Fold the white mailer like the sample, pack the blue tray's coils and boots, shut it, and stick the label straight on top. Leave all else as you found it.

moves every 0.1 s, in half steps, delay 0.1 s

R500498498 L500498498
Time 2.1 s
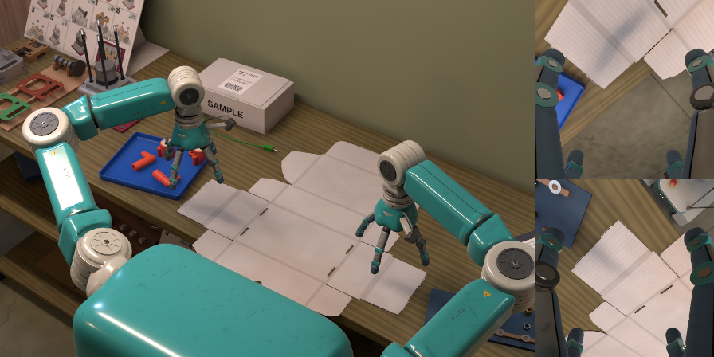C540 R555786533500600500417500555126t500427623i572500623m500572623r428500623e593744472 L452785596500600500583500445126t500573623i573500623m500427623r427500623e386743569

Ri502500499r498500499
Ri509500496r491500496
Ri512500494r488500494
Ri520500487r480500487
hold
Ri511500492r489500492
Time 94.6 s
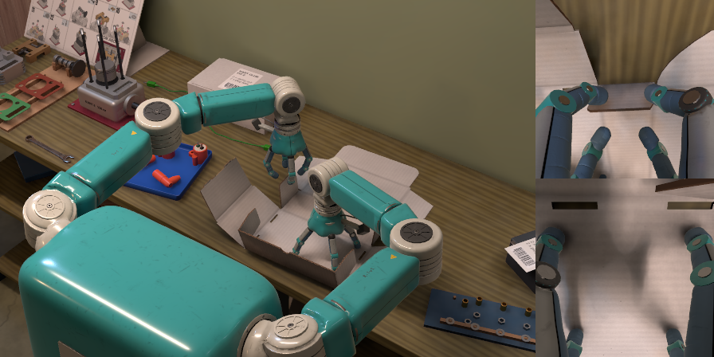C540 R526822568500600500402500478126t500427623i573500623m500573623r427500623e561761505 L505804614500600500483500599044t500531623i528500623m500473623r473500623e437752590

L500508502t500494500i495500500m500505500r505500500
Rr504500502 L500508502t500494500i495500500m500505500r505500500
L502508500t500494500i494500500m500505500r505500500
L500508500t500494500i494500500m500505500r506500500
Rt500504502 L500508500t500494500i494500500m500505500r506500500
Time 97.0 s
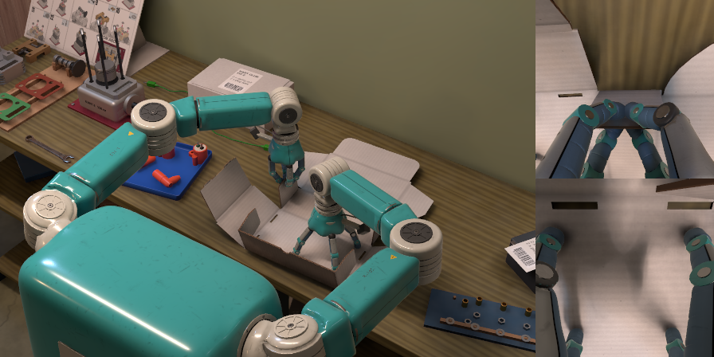C540 R526822568499600499402498478126t500427623i571500624m500570624r427500623e561761505 L504808612503600504482497598003t500509623i508500623m500492623r492500623e431753594

R502518500480500511500t500505502i497500501m500499501 L478496460509498494500e460476520
R504516499478498512500i503500499m500504499 L477500458509498494500e459478517
R504516499478498512500i505500498m500505498 L475506459507498494500
R504516499478500512500i505500498 L478512460507498494500
R502516500476500512500t500506503 L478518460507498496500
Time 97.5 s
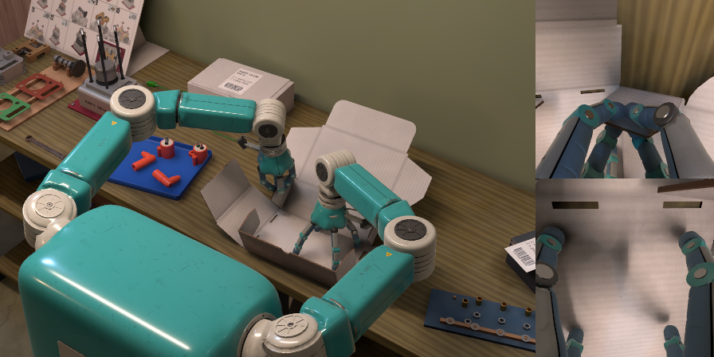C540 R526820568492599488403489478126t500427623i570500624m500571624r427500623e558762508 L498807603509599514479488597002t500508622i508500623m500492623r492500622e421748598

R502516500477500514500i502500499 L478524462507498496500
R501516498478500512500 L479528466507496496500
R501518498482498511500t500506502 L483532471507496496500
R501520496485498508500 L486534477505498497500
R501522496487500507500r503500501 L490532484503500497500
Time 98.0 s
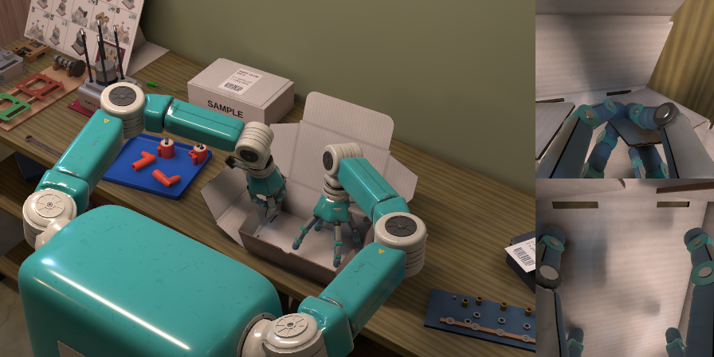C540 R526819569486597478404482480126t500427624i572500623m500572624r427500623e554762511 L494812595515596523476481595002t500508622i508500623m500492623r493500622e417749600

L494528491
Rt500505502 L497524497
L498520499499498502500
L498518500
Rt500505501 L499516502
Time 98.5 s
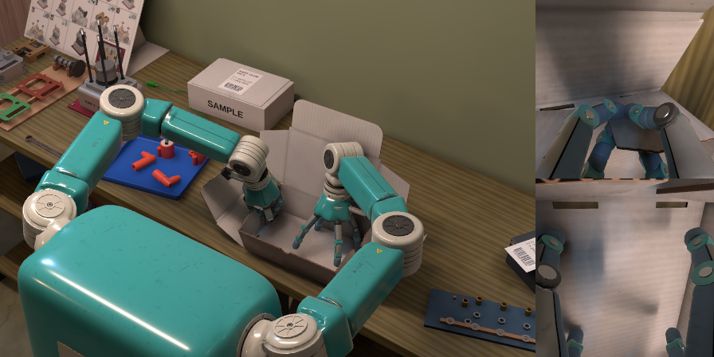C540 R526818569486596478404481480126t500427623i572500623m500572624r427500623e554762511 L493816593516595526475479595002t500508622i508500623m500492623r493500622e417750600

Rt500504501
hold
Rt500506502i497500500m500498500r505500501 Lt500491495i484500489m500515490r514500492
R499518494t500512501i489500500m500490500r512500500 Lt500483488i473500478m500526479r525500481
R499512494t500513500i488500500m500489499 Lt500474479i463500462m500536464r536500466
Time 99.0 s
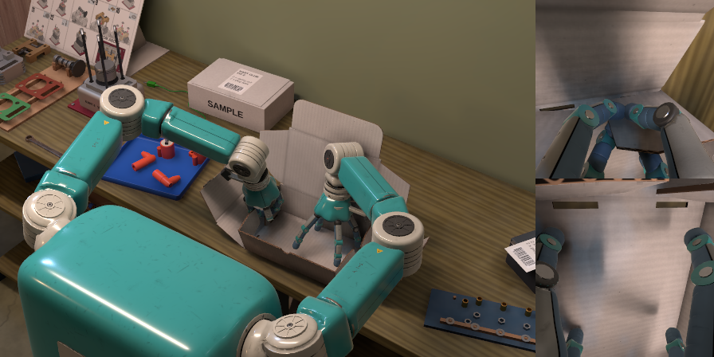C540 R526819569485596478404481480126t500427623i572500623m500572624r427500623e554763511 L493816593516595526475479595002t500508622i508500623m500492623r493500622e417750600

R498498492493500504500t500514501i489500500m500490499r514500501 Lt500474478i462500460m500537462r537500464
R498482490497500503500t500513501i489500499m500490499r516500501
R500454490502500500500t500508500i489500500m500489500r515500501
R500430490509500494500t500506500i489500500m500488500r513500500 Lt500475479
R496422484516500490500t500505500i488500500m500488500r513500500
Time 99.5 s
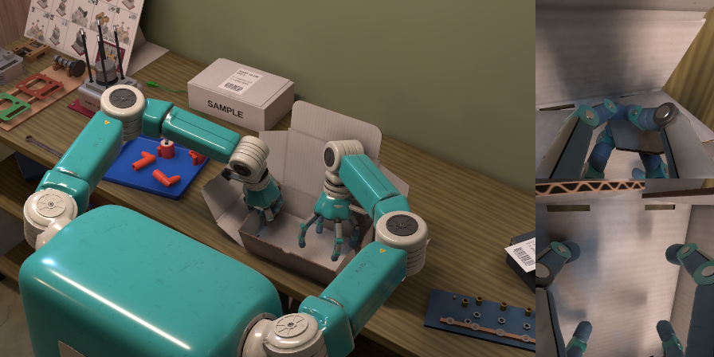C540 R526812567486597478404482480095t500444623i552500623m500553623r446500623e557758509 L493816593516595525475479595001t500507621i507500622m500493622r493500622e417750600

R494424477520498489500t500506500i488500500m500488500r512500500e532448465
R487434464522498488500t500508500i490500500m500490500r511500500e533448461
R480450452519500487500t500509500i495500500m500495500r505500500
R470470437517500487500t500509500i497500500m500496500r504500500
R463486427516500490500t500510500
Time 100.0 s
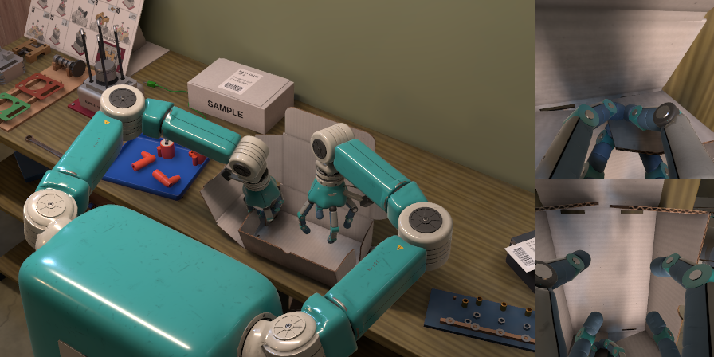C540 R523796557498600497403497477071t500455623i538500623m500539623r461500623e565746498 L493816592516595525475479595001t500507621i507500622m500493622r493500622e417750600

R457498420515500492500t500510498i483500496m500483496r517500496 L499516502
R454508417513500493500t500501500i499500500m500499500r501500500
R458518424511500493500t500500501r498500501
R465524435507500496500t500499501e507496488
R473532451503500497500t500501500
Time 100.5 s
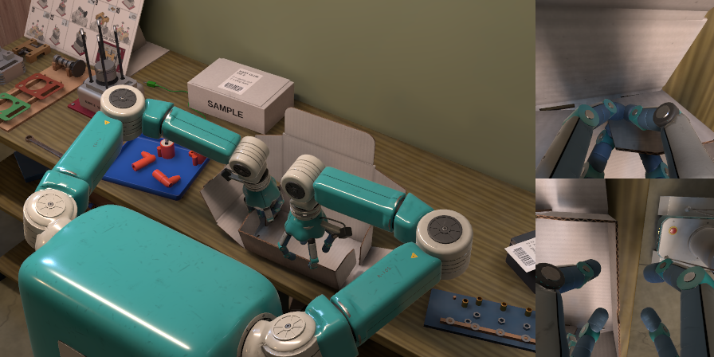C540 R512798537506599510403508478059t500462623i534500623m500535623r465500623e570744492 L493816592517595525475479595001t500507621i507500622m500493622r493500622e417750600

R482540468501498498500 Lt500474478i463500461r537500463
R490540486 L497516505
R498536499500500500500
R501526504
R503516503
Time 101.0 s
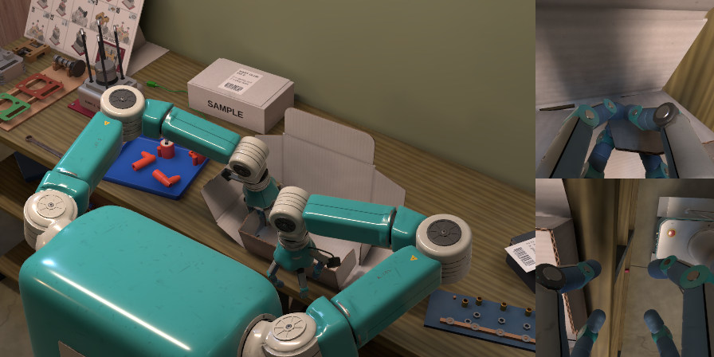C540 R509808531507599512403510477060t500463623i536500623m500536623r464500623e570749493 L493816592517595525475479595001t500507621i507500622m500493622r493500622e417750600

R502508501
R500502502
hold
hold
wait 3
R500498500
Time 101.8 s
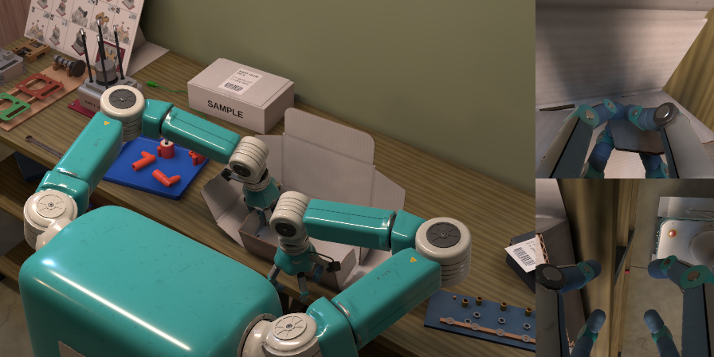C540 R509809531507599512403510477060t500463623i536500623m500536623r464500623e570750493 L493816592517595525475479595001t500507621i507500622m500493622r493500622e417750600

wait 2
R506498507
R512496516
R517492527
R518492532
R518492532 L497518503504500499500
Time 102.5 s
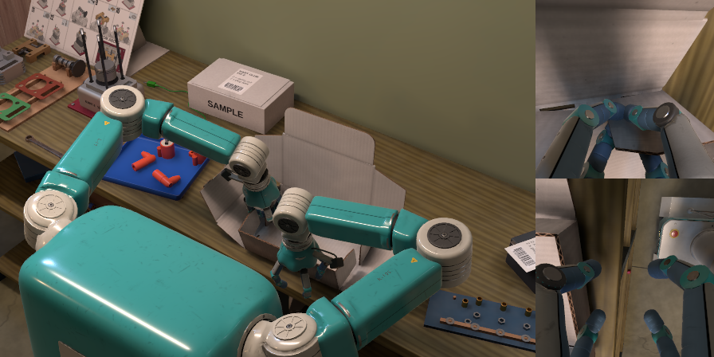C540 R511808535507599512403510477060t500463623i536500623m500536623r464500623e570749493 L493816592517595525475479595001t500507621i507500622m500493622r493500622e417750600

R517494527r499500500 L497518503509500496500e500500500
R513496519 L497518503518500491500
R510496514 L497520503527498485500
L495522503532498482500
Rr498500500 L494522501532498482500
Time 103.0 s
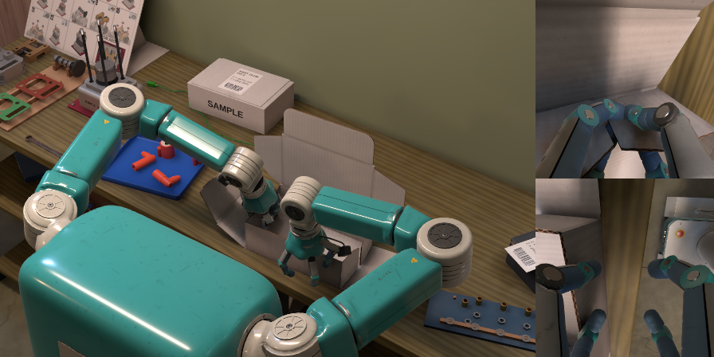C540 R515807540507599512403510477060t500463623i536500623m500536623r465500623e570749493 L493816592526588541472467590001t500507621i507500622m500493622r493500622e416749600

Rr497500500 L494524501532498482500
L495524503532498482500
R498496500 L495524503525500485500
R497488497 L497524503518498491500
R501474487r497500500 L497524505511496495500
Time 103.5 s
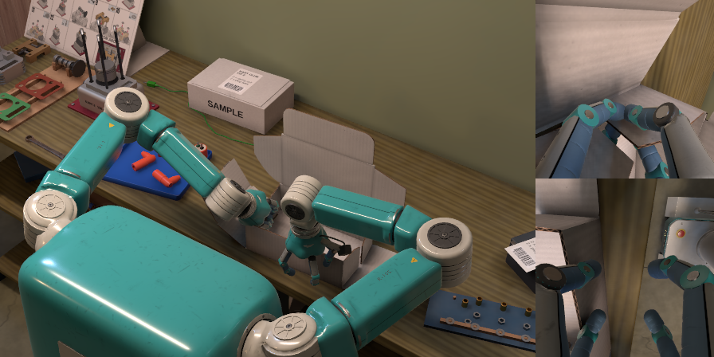C540 R514806540507599512403510477060t500463623i536500623m500536623r463500623e570749493 L493816592539570560466450580001t500507621i507500622m500493622r493500622e418752600

R508460482r499500500
R532448478r501500500 L497524505510498498500
R557442480499500502500
R576444489500500506500
R584448506499500511500
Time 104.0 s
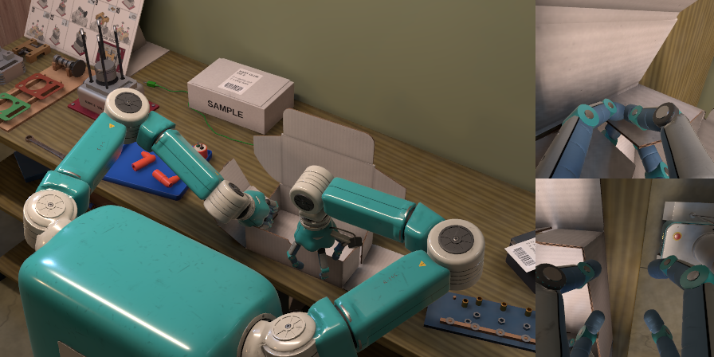C540 R523794535506599512403509477060t500463623i536500623m500536623r463500623e576743480 L493816592539569560466450580001t500507621i507500622m500493622r493500622e418752600

R591458525498498515500
R596466538499498521500
R595470542500500523500
R588472540499500521500e504506491
R568476532500498515500e500500500
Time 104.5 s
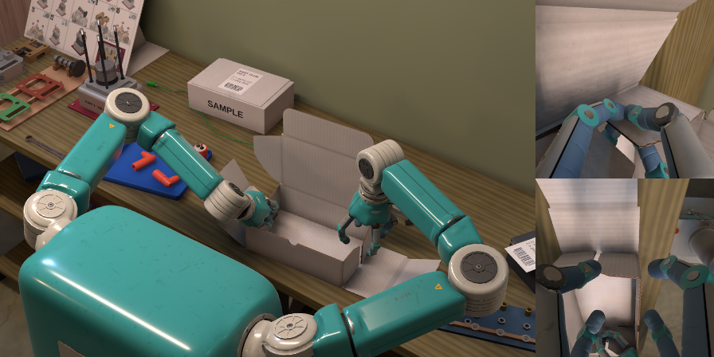C540 R547784543489599511403491477060t500463623i536500623m500536623r463500623e579744471 L493816592539569560466450580001t500507621i507500622m500493622r493500622e418752600

R547484523500498510500
R524492513
hold
hold
hold
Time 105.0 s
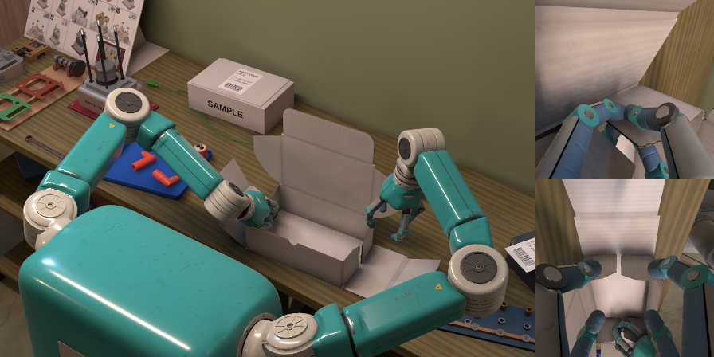C540 R555781546482598511404485476060t500463623i536500623m500536623r463500623e579744472 L493816592539569560466450580001t500507621i507500622m500493622r493500622e418752600

R517502494
R535504485500500502500
R561510472501500504500
R579514462
R588520455503500503500
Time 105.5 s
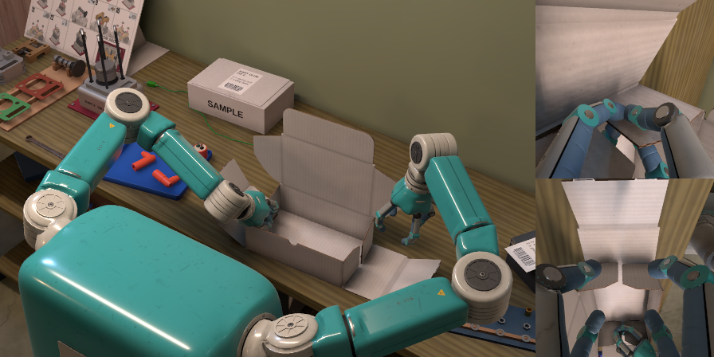C540 R565783542481597511404484476060t500463623i536500623m500536623r463500623e581746464 L493816592539569560466450580001t500507621i507500622m500493622r493500622e418752600

R588526455503500505500e510512448
R580540459504500507500e507512455
R569550464504500507500
R550546471504500507500
R532534482503500505500
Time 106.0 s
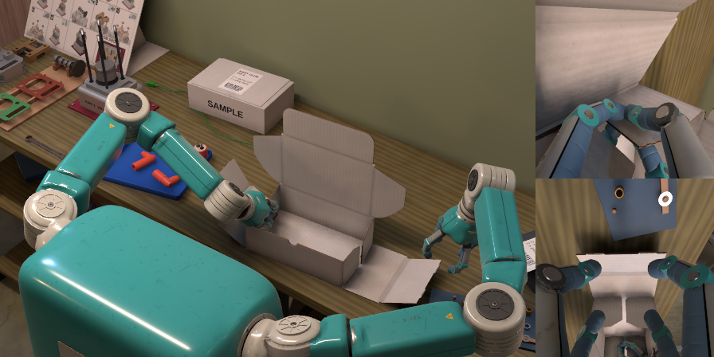C540 R586793531475596515405479475060t500463623i536500623m500536623r463500623e583751452 L493816592539569560466450580001t500507621i507500622m500493622r493500622e418752600

R516516492
hold
hold
R499500502
hold
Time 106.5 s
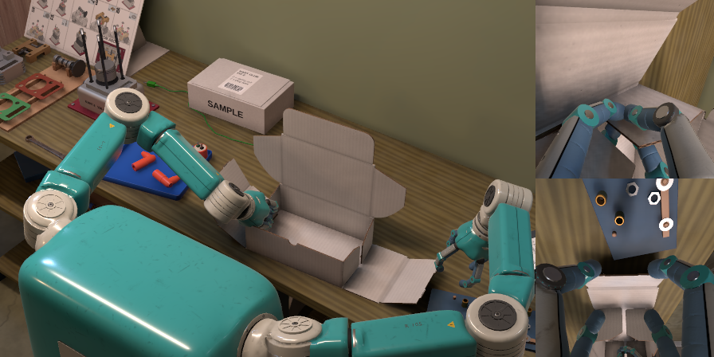C540 R589796529473595516406478475060t500463623i536500623m500536623r463500623e584752451 L493816592539569560466450580001t500507621i507500622m500493622r493500622e418752600

hold
R500500502
hold
R500500502
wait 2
R509508512500504500500
R519520528500508502500
R532534546503512503500
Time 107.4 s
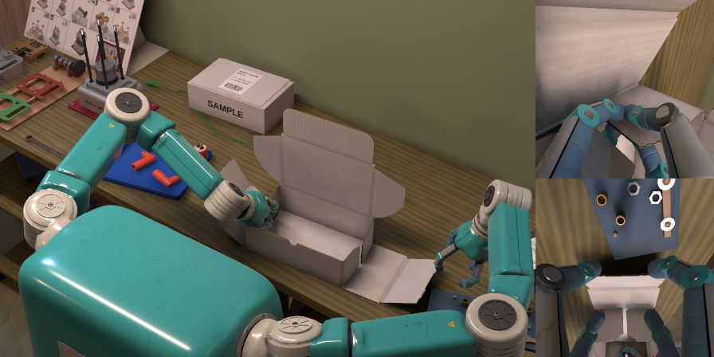C540 R590798531474595517405478477060t500463623i536500623m500536623r463500623e584754454 L493816592539569560466450580001t500507621i507500622m500493622r493500622e418752600

R539544558503516503500
R536550553502514501500
R525550541500510502500
R514548521500506502500
R504546509
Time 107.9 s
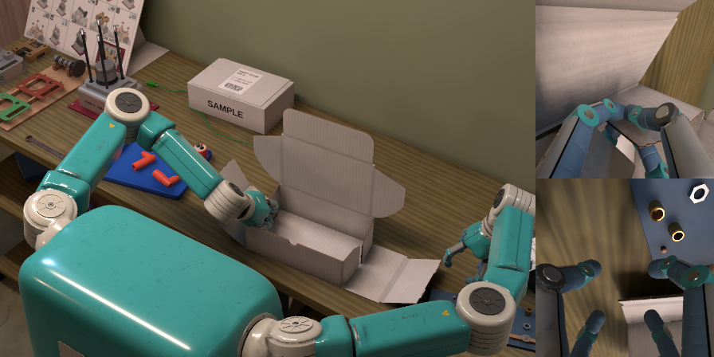C540 R598810543473594521404475487060t500463623i536500623m500536623r463500623e582762467 L493816592539569560466450580001t500507621i507500622m500493622r493500622e418752600

R499542504
R495534505e500510500
R491522506
R488508509
R486496510
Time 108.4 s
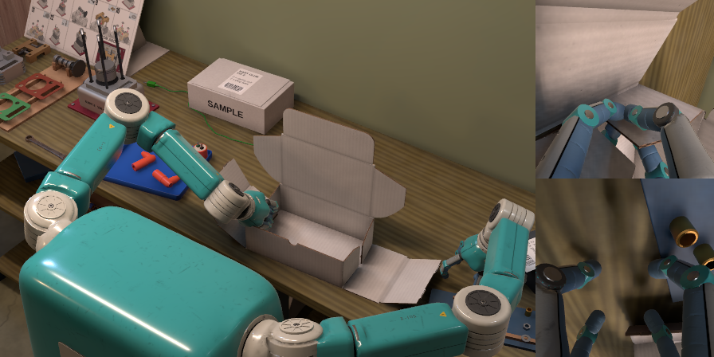C540 R597819545473594521404475487060t500463623i536500623m500536623r463500623e582765467 L493816592539569560466450580001t500507621i507500622m500493622r493500622e418752600

R486492510502500501500
R486486510503500503500
R484482508503500505500
R478480510506500507500m500503500
R471484507506500509500m500505501
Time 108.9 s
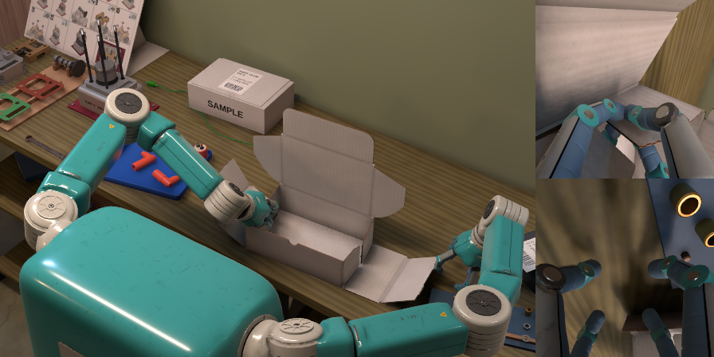C540 R593816547470592524405473486056t500463623i536500623m500533623r463500623e582764466 L493816592539569560466450580001t500507621i507500622m500493622r493500622e418752600

R462486497506498509500
R458490488509496510500m500508501
R452492481509494510500m500508501
R453490477507492511500m500507501
R453488477509488512500
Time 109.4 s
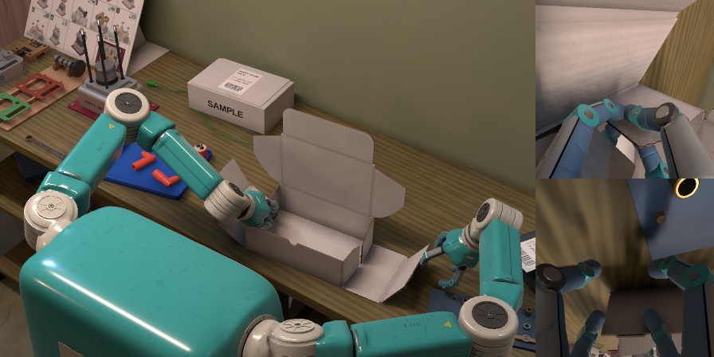C540 R582812544461587529408466481060t500463623i536500623m500537623r463500623e584764458 L493816592539569560466450580001t500507621i507500622m500493622r493500622e418752600

R457488478510486514500
R467490484507488513500
R479492491504492509500m500501500e500496490
R489496497m500500499
hold
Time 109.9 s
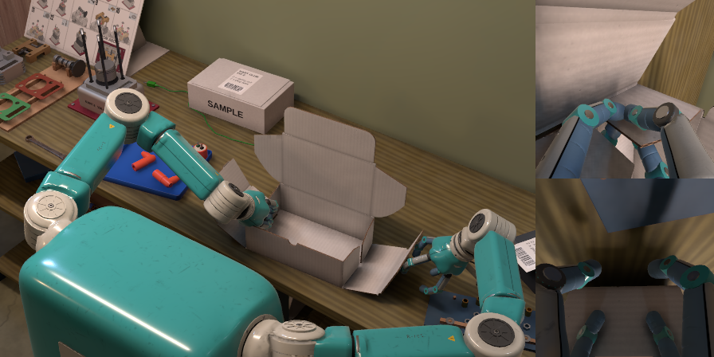C540 R573809539450581531414458470063t500463623i536500623m500540624r463500623e584764452 L493816593539569561465450579001t500507621i507500622m500493622r493500622e418752600

R500502500500500500500m500499500
hold
R500498502m500499500
R495494505503500503500
R488488511504500509500m500499500
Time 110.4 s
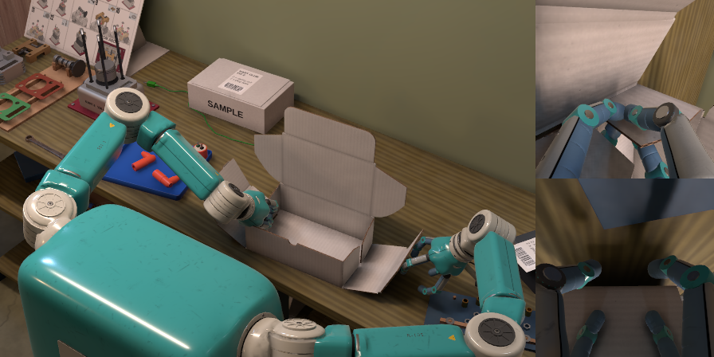C540 R573809539450581531414458469061t500463623i536500623m500538623r463500623e584764452 L493816592540569561465450579001t500507621i507500622m500493622r493500622e418752600

R479482516508500515500
R472478519511500518500
R465482523513500519500
R460488529514500521500
R454494532511500518500
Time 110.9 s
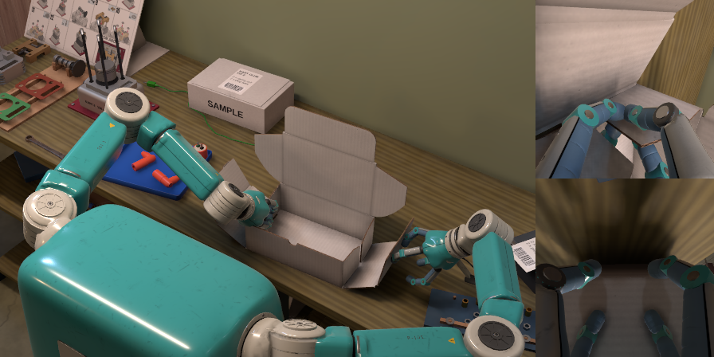C540 R565805544438569538422449465060t500463623i536500623m500536623r463500623e584769453 L493816592539569561465450579000t500506621i507500622m500493622r493500622e418752600

R452496531508500515500
R442498533504500509500e499510521
R430500540500498502500m500508503r495500502e499500527
R422504544496496493500m500514505r491500504
R416508544493494487500m500520507r487500505
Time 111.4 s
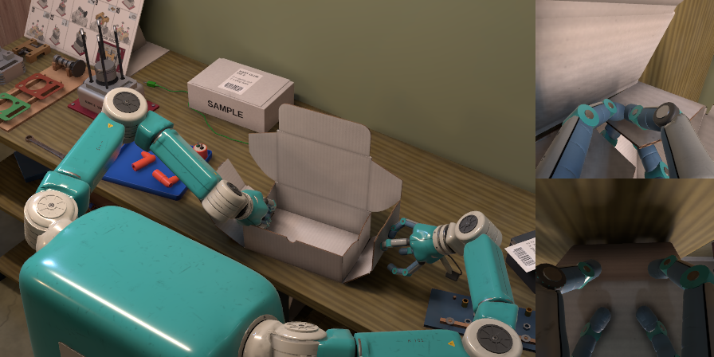C540 R555803550433561542426444463051t500463623i536500623m500528620r470500621e583770458 L492816593540569560465451580001t500507621i507500622m500492622r493500622e417752601

R454504530491500480500
R468504522490500478500r499500500
R473506523491502473500m500506501r502500499 L504524499
R477510522492504469500
R484514517492504461500
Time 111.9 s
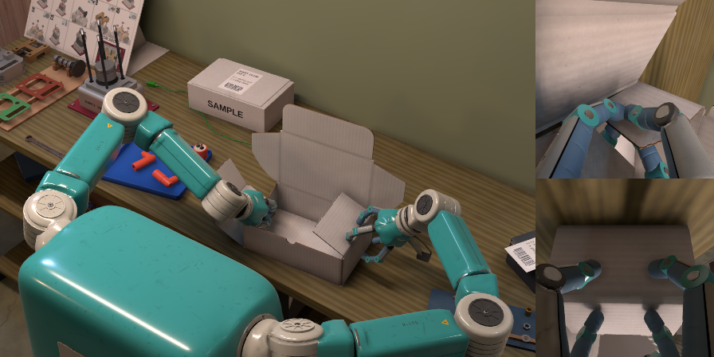C540 R543803558445575537417456466062t500463623i536500623m500539623r462500623e582764467 L492816593540569560466450580001t500507621i507500622m500492622r493500622e417752600

R490516511493504456500
R498514509493506454500m500499501e490460533
R500514508493508454500m500496501e488458534
R502514508495508456500m500493500
R505514505495510456500m500492500
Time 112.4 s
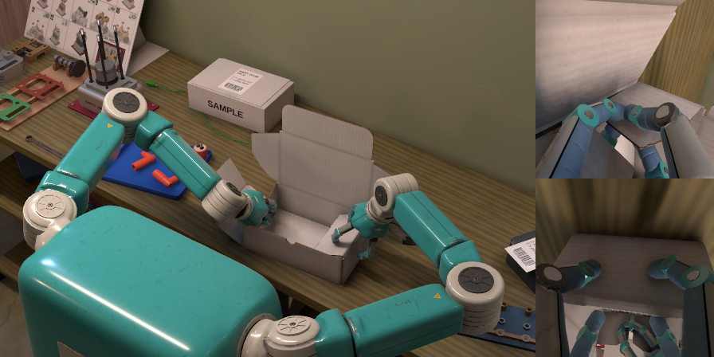C540 R541806561479592534405489471069t500463623i536500623m500545624r463500623e579754476 L492816593540569560466450580001t500507621i507500622m500492622r493500622e417752600

R507516504495512456500m500490499
R508514506499512455500m500490499
R510512506503512456500m500490499
R511512503506512459500m500491499
R513510501509512463500
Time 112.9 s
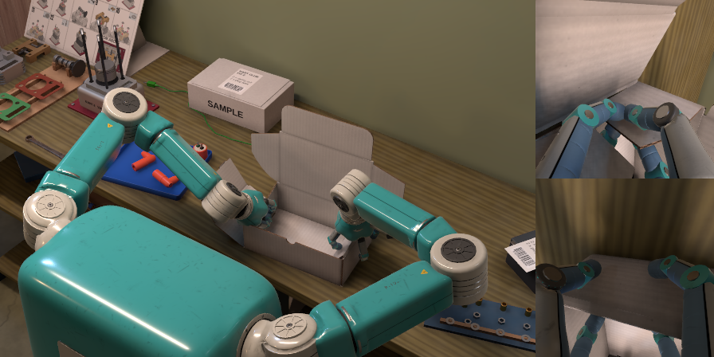C540 R542809562519592534405527482062t500463623i536500623m500538624r463500623e574750487 L492816593540569561466450579001t500507621i507500622m500492622r493500622e417752600

R516508498508512467500m500494499
R519506493506510474500
R524506488505508480500m500494499
R527508485504508483500
R527508485500510484500m500492499
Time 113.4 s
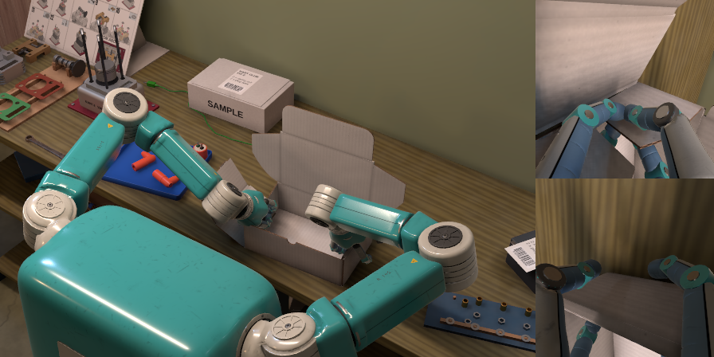C540 R546810560544582538413550493063t500463623i536500623m500539623r463500623e572750490 L493816593540569561465450579001t500506621i507500622m500492622r493500622e418752600

R524508488499508486500m500490499
R524508488497506488500r501500500
R522508490m500488499r502500500
Rm500488499r503500500
R517506496497502497500m500487499r504500500
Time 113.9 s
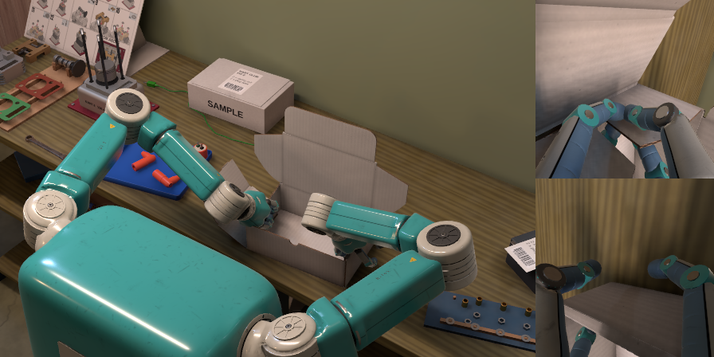C540 R547810559551578537417556497064t500463623i536500623m500540623r460500623e571750491 L493816592539569561465450579000t500506621i507500622m500493622r493500622e419752600

Rm500486498r505500500
hold
R517510496m500485498r506500499
R516512496m500484498
R512514497r506500499
R510518500m500484498r506500499
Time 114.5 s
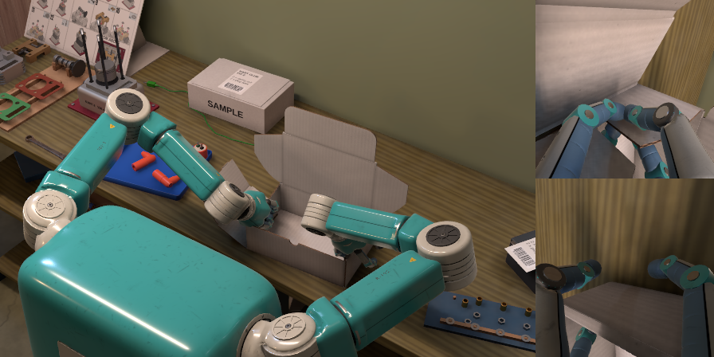C540 R547811559551578538417556497061t500463623i536500623m500538623r462500623e571750491 L493816592539569561465450579000t500506621i507500622m500493622r493500622e419752600

R510520500r506500499
R512518499
R514518497r503500500
R514518497m500490499
R514520497m500491499r501500500
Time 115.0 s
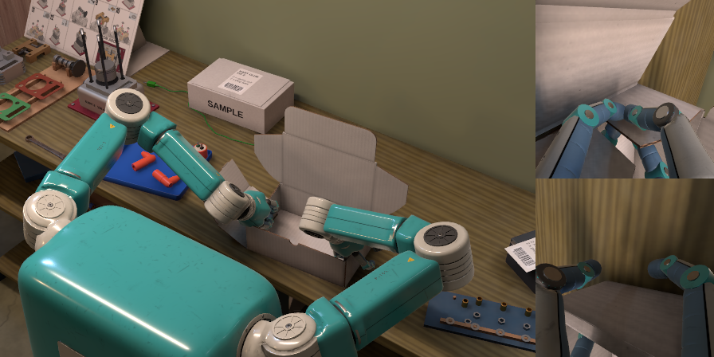C540 R546813559551577537417556497056t500463623i536500623m500533622r466500623e571752492 L493816592539569561465450579000t500506621i507500622m500493622r493500622e419752600

R514522497m500492499
R515526494m500493500r499500501
R515530494m500495500 L497524503506500499500
R515532494m500496500r498500500 L499522502501500504500
R515536494m500498500r498500500 L500518502494500508500
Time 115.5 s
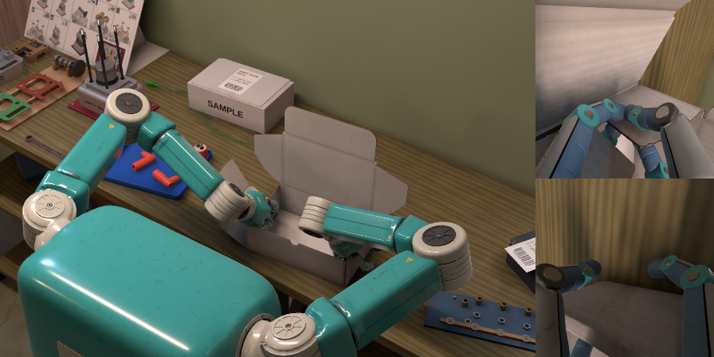C540 R546814560551579535417555497054t500463623i536500623m500531622r465500623e570752493 L493816593538570560466450579001t500506621i507500622m500493622r493500622e419752600

R517536494m500499500 L504514501483500515500
R517536496m500501501 L506508500472500521500
R517534496m500502501 L510504500467500525500
Rm500504501 L512500497465500525500
Rm500505500 L512498497470500520500
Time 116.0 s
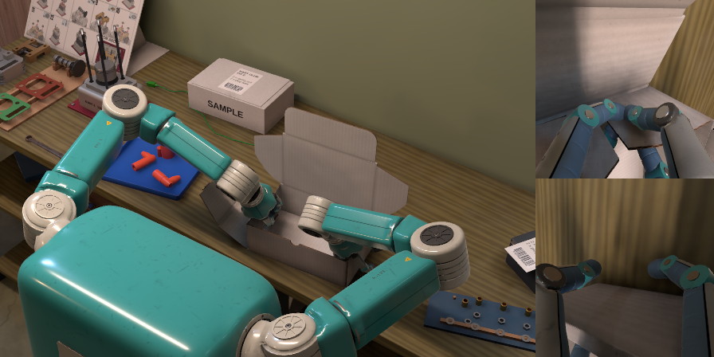C540 R547816559551579533417555496056t500463623i536500623m500532623r464500623e570753494 L494816592524588542472465589001t500506621i507500622m500492622r493500622e419749600

L510498498479500516500
L507500496488502509500
Ri501500500
Rm500501500
hold
